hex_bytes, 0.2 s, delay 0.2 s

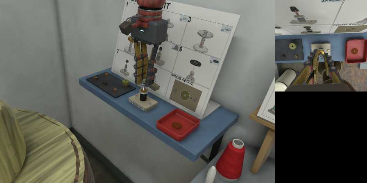R 37 316 606, 0 100 1, 71 1 -71, 16. Base. Camera 409, 2 51 86, 100 -5 0

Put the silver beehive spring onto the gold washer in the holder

8027FE83C800800800E63800800800
